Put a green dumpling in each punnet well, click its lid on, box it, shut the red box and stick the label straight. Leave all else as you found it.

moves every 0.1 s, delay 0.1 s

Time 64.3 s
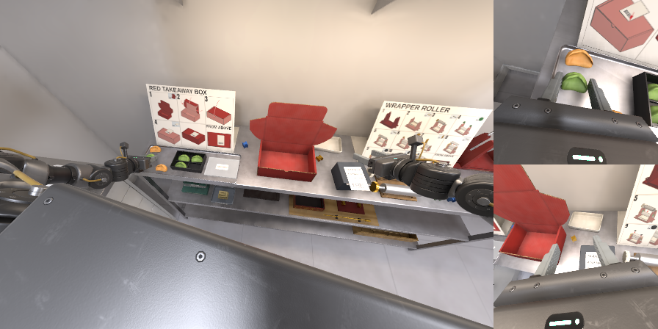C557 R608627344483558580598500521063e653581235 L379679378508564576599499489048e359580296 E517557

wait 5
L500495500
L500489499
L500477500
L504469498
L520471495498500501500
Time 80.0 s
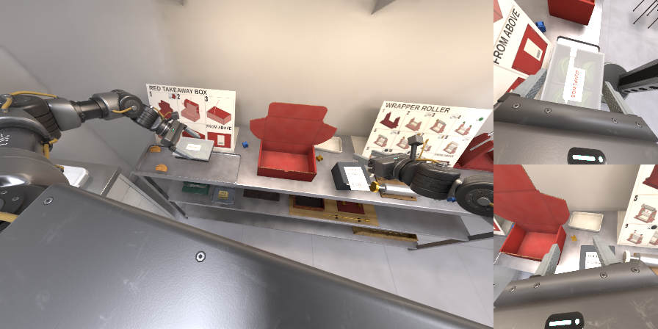C557 R608627344483558580598500521063e653581235 L447649369569571490486500401104e376568323 E517557

L557500499
L556500499
L557500499
L557500499
L557500498500499500500
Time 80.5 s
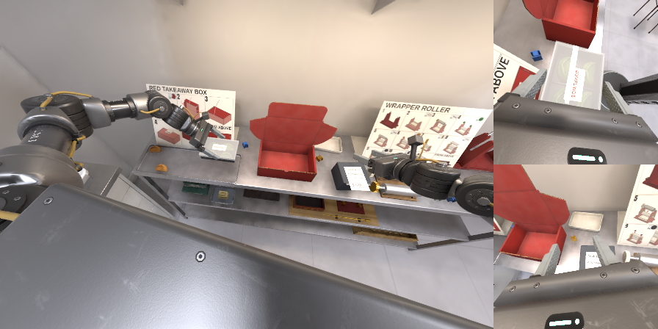C557 R608627344483558580598500521063e653581235 L475649368570571490486500401104e388574332 E517557

L557500498
L556500499
L556499499
L556499499
L557500499
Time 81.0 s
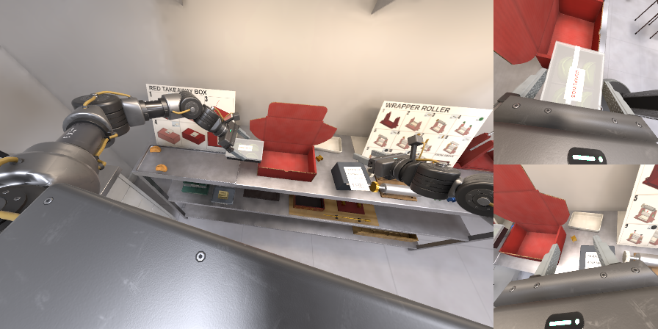C557 R608627344483558580598500521063e653581234 L504649368570571490487499401104e407579340 E517557

L557500499
L556500499
L556500499
L556500499
L554499498
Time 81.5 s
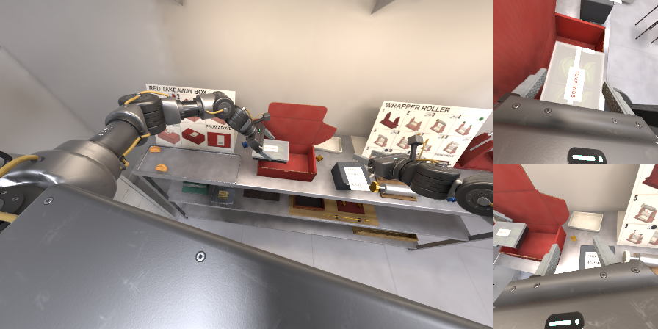C557 R607627344483558580598500521063e653581234 L532650368570571490487499401104e431582345 E517557

L544499499
L532499499
L517499500
L505499500
L499499500500499499500
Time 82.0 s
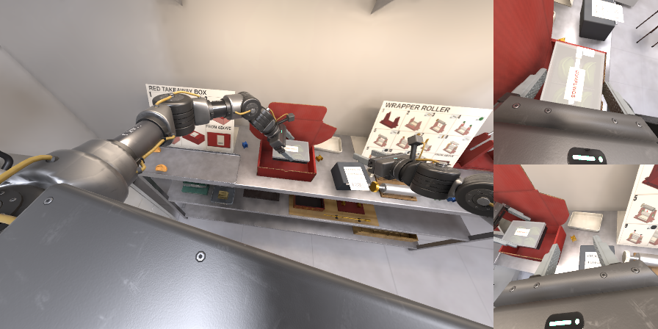C557 R607627344483558580598500521063e652581235 L551650367569571490487499401104e450582345 E517557

hold
hold
hold
L501511499
L501523499500501500500
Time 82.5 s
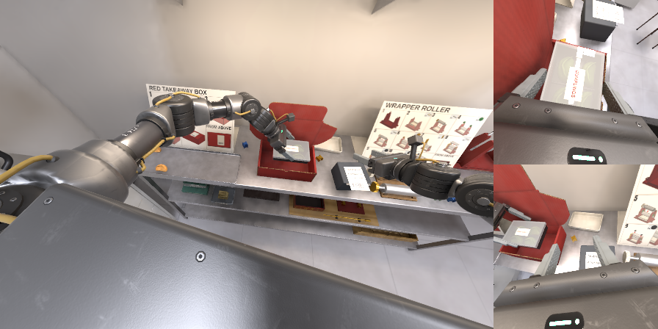C557 R608627344483558580598500521063e653581234 L552650367570571491488500401104e450582345 E517557

L501535498
L500538500
L500536500
L499529501
L500520499
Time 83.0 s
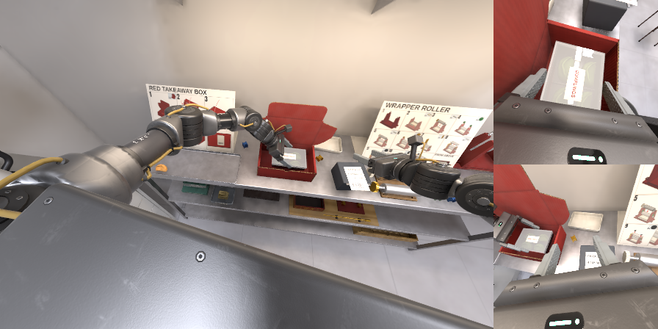C557 R608627344483558580598500521063e653581234 L552665367570571490486499401104e456590341 E517557

L500514500
L499511499
L499510500500500500510
L500506500
hold
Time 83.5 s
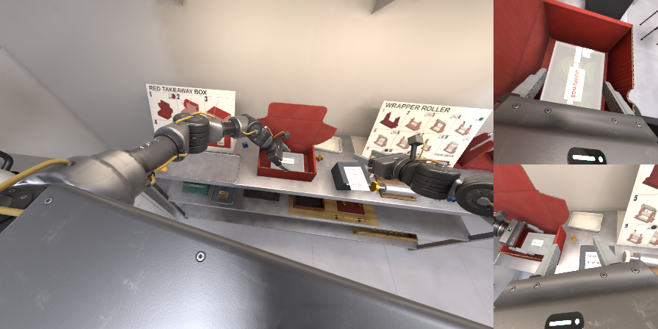C557 R608627344483558580598500521063e653581234 L552673367570571490487499401104e460594338 E517557

hold
hold
hold
R498500507500496500497 L500489500
R496499515500492500500 L500476500
R493498525500487500500 L500463501
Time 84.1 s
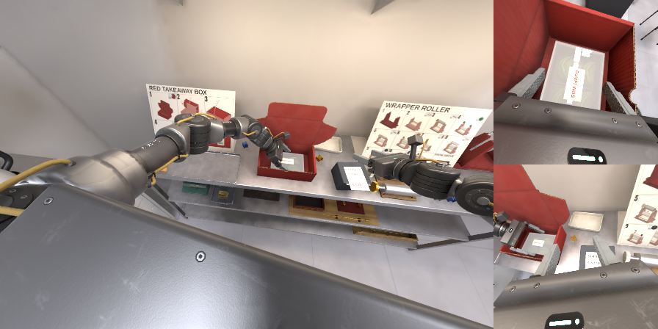C557 R607627345481558580597500523062e652581235 L552673367570571490487499401110e460593338 E517557

R491498532500483500500 L497458500500499500493
R490499536500481500500 L491456501500497499500
R491499536500481500500 L481458501500495499500
R491498535500481500500 L467464503500491498493
R491497533500482500500 L455471504501488497500
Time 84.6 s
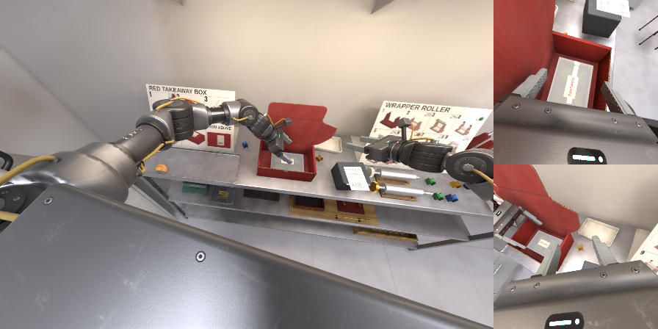C557 R603626360460557572587500549060e648581251 L549653367571570494491500400103e446585344 E517557

R492497527500486500500 L449475505501486496493
R494497519500490499500 L448476505500485495500
R497499510500494499500 L449475507500485495493
L451475509501484496500
L456476516501483496493
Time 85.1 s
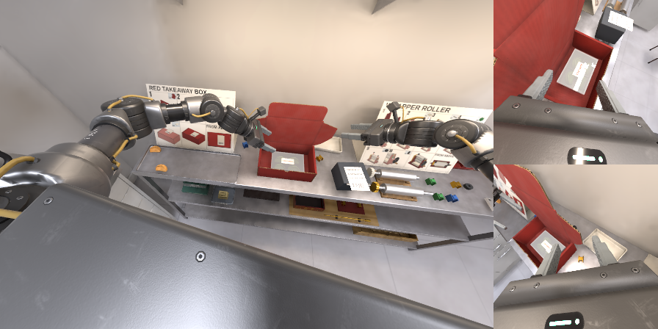C557 R600625372445557561574500567060e641578267 L525639370574566512515501401082e415583341 E517557

L459479523501482495500
L461481528501481495493
L463482529501482495500
L470484525501485496493
L479489517501489497500
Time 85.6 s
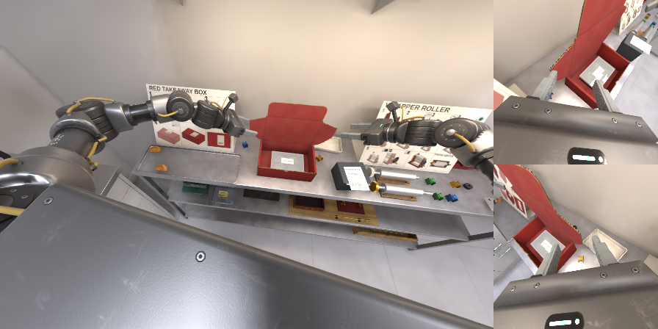C557 R600626372445558561574500567060e641577268 L504628381572560536544501410068e396580334 E517557

L489494509
hold
hold
hold
hold
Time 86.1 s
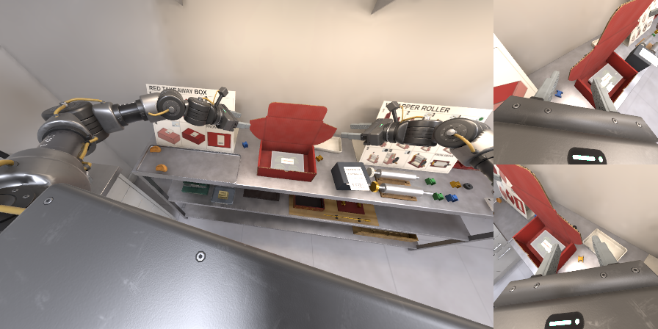C557 R600626372445558561574500567060e641578268 L498626386569557544553500415061e392579332 E517557

L500499499500499500500
hold
L501500499500500500500
hold
R497503503 L504503503
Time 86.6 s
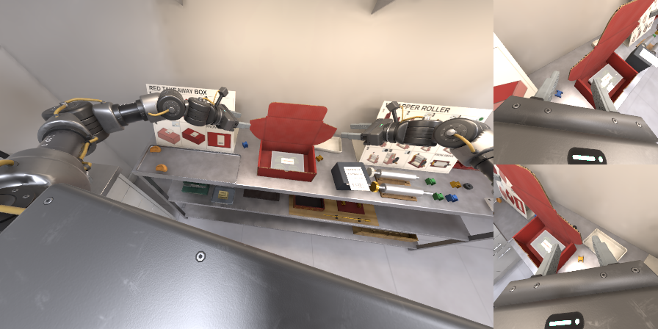C557 R600626372445558561574500567060e641578268 L498625386569557544554500416061e392580332 E517557

R492508509 L510508507
R488513514 L515513509
R486515516 L517515511
R487515515 L516514511
R488513514 L515512509e518505507
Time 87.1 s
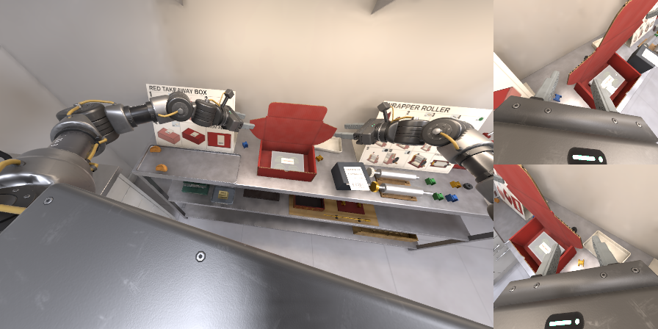C557 R596630377445557561574500567060e637580273 L503630389569557544553500415061e397583334 E517557

R489511512500500500500 L514511508
R489510511 L513510507
R492508508 L510508506
hold
hold
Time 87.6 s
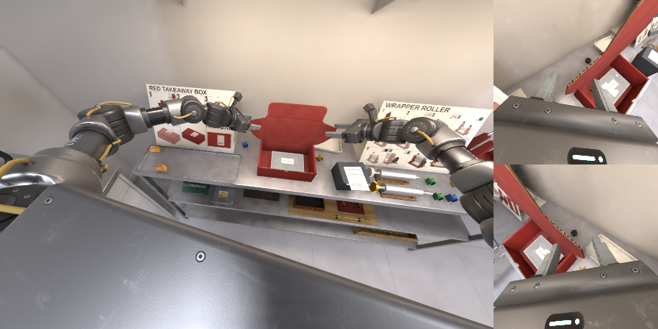C557 R591636383445558560574500567060e630582279 L510635393569557544553500415061e405585337 E517557

hold
R500499499500500500465 L499499499500500500464
hold
L500500500
hold
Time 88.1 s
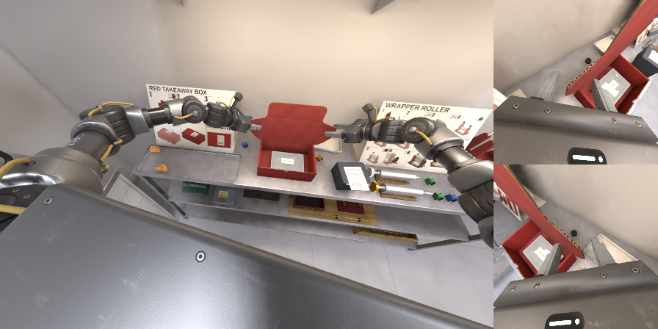C557 R591636383445558560574500567049e630582280 L510636394569557544553500415055e406585337 E517557

hold
hold
hold
hold
R499500499500500500496 L501500498500500500495
R498500496 L501500496
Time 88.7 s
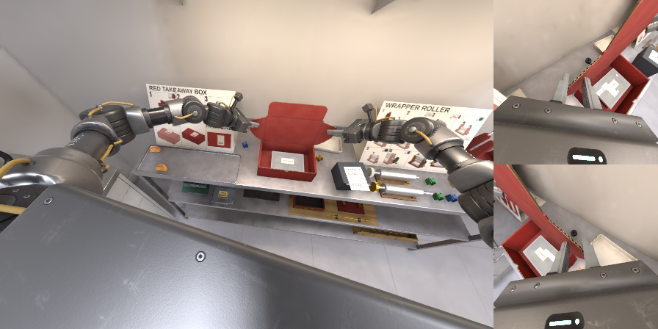C557 R591636383445558560574500567025e630582279 L510636394569557544553500415025e406585337 E517557

R496500493500500500494 L502500493500500500492
R495500492 L502500492
R494500493500500500495 L503500491500500500493
R493500494 L504500491
R494500494500500500496 L504500492500500500497
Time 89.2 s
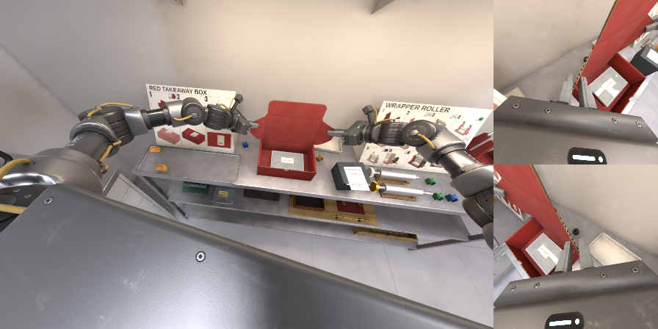C557 R589636380445558560574500567012e632583277 L511636391569558544553500415012e405586337 E517557

R493500494 L505500492
R494500493500500500495 L505500492500500500495
R493500493 L505500491
R496500495 L503500493
R496500497500500500500
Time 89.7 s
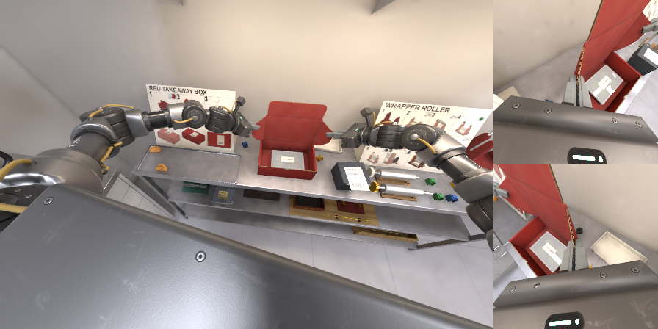C557 R587636377445558560574500567002e633584274 L513636387569557544553500415002e405587336 E517557

hold
L502500499500500500490
hold
hold
R495500500499503500508 L503500499499497501508
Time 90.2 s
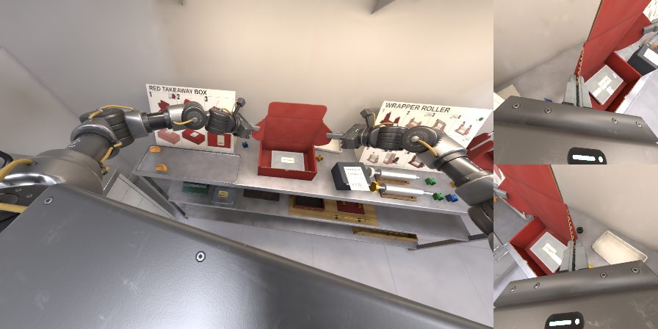C557 R587636376446558561574500567002e634585273 L513636386569557545554500416002e405587336 E517557

R494500499498508499500 L504500497499492502500
R493500497497513498500 L506500495498487503500
R492500496497517497500 L507500494497483504500
R492501496496519497500 L507501494497481503500
R491501496497519498500 L507501494498481503500
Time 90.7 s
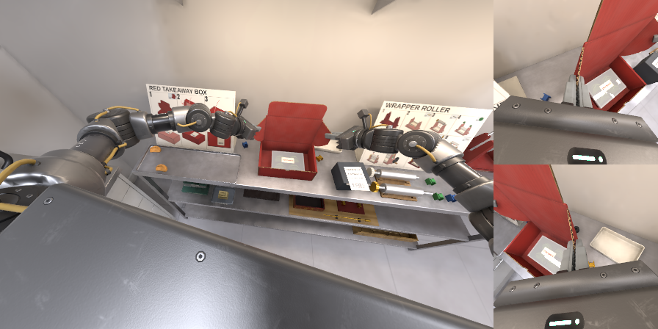C557 R585636376459561568585500552003e635587270 L514636385558561554568500427003e409589337 E517557

R491501496497519499500 L507501494498481503500
R491501496497519499500 L508502494497481503500
R491502495497519499500 L508502493497480502500
R491503495498519499500 L508503493498480501500
R491504494499520500500 L507503492499480501500
